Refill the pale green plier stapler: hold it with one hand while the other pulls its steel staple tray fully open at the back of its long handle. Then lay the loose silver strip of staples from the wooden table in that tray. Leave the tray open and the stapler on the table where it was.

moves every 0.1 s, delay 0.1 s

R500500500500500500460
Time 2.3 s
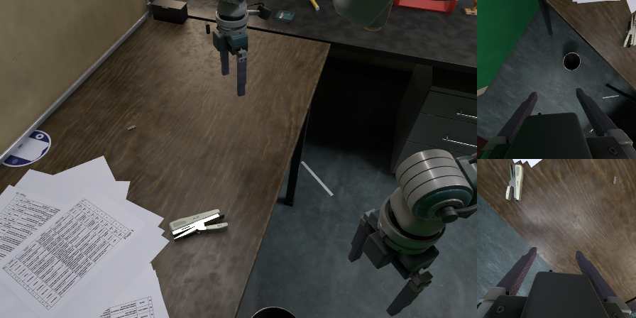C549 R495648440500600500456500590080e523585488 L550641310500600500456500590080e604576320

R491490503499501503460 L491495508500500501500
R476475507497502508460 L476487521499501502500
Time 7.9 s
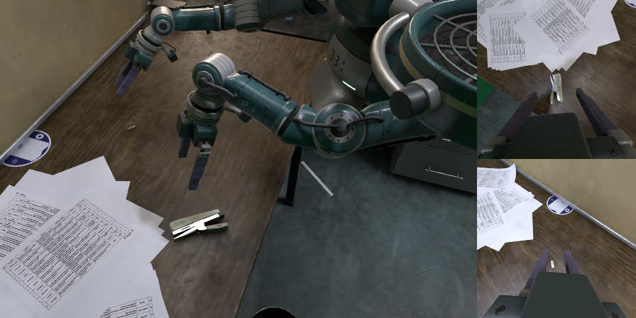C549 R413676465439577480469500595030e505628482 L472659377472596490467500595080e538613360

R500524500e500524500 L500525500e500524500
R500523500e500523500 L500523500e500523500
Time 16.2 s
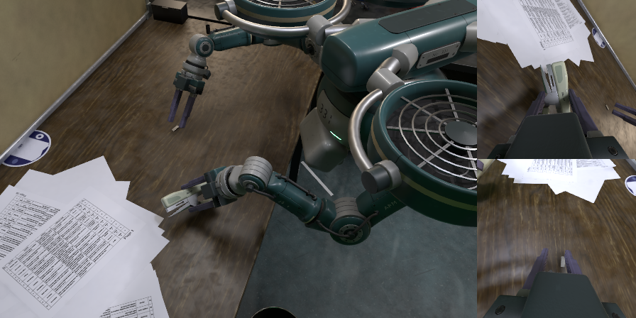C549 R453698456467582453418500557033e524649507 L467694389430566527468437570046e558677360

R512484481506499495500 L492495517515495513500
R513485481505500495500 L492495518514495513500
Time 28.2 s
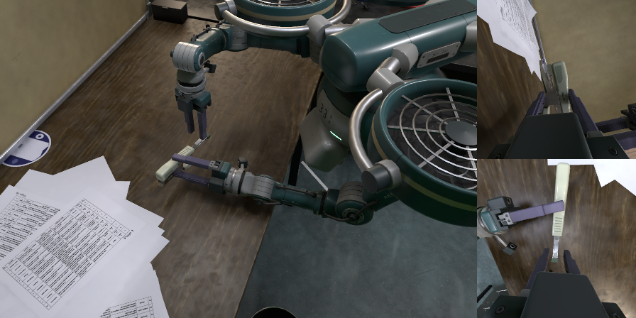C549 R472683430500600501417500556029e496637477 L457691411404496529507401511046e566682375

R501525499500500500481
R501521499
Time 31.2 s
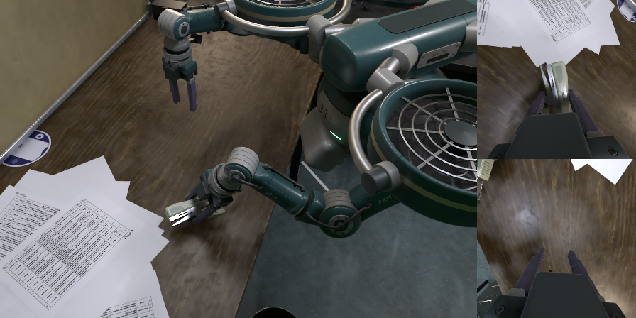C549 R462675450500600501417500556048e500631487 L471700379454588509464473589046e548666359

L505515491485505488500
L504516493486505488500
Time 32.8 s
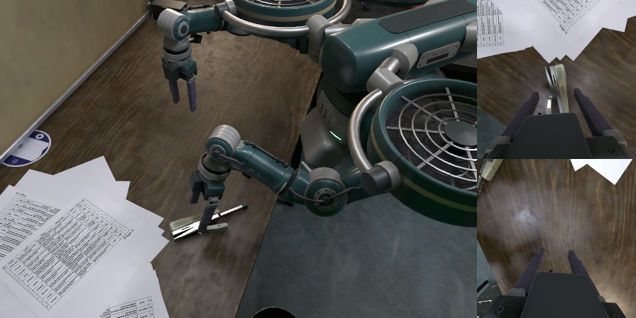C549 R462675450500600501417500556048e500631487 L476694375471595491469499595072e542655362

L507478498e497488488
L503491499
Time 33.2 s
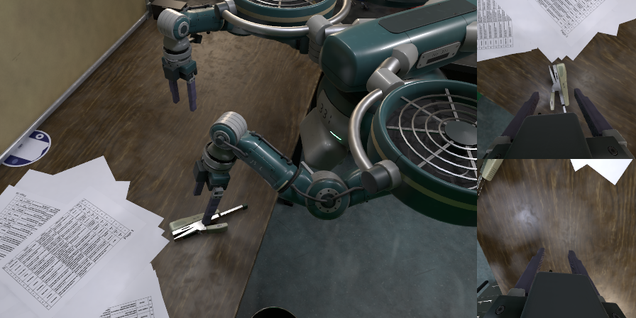C549 R462675450500600501417500556048e500631487 L477688375472595491469500595072e541652359

hold
hold
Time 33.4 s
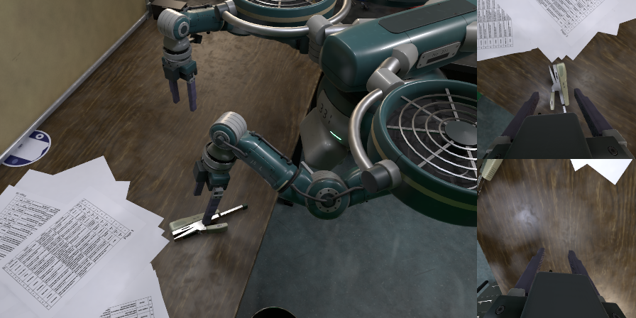C549 R462675450500600501417500556048e500631487 L477688375472596491469500595072e541652359

hold
hold
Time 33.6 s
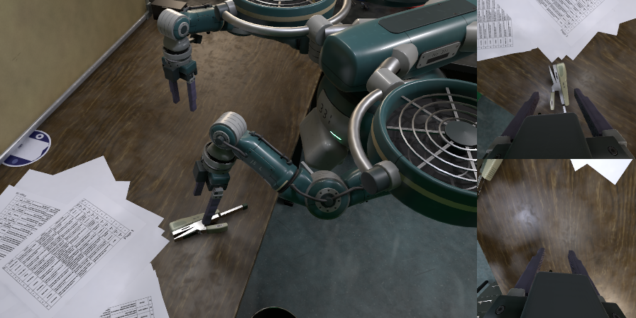C549 R462675450500600501417500556048e500631487 L477688375472596491469500595072e541652359

hold
hold
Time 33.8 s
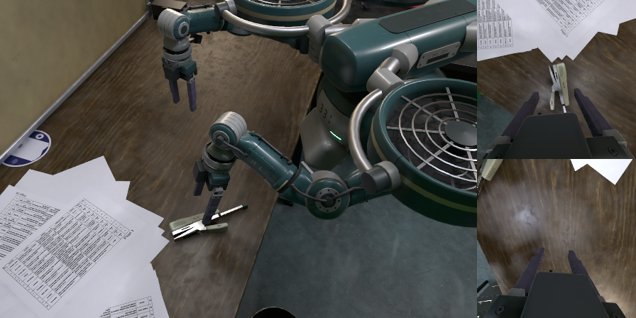C549 R462675450500600501417500556048e500631487 L477688375472596491469500595072e541652359

hold
hold
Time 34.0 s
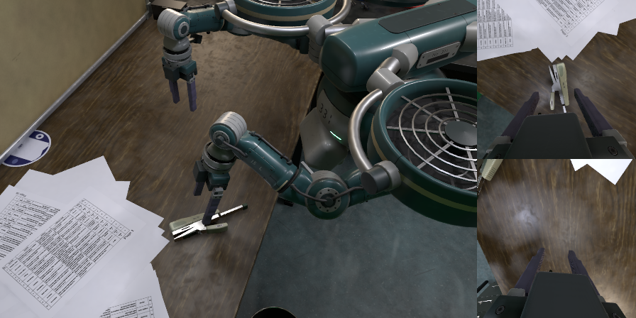C549 R462675450500600501417500556048e500631487 L477688375472596491469500595072e541652359

done
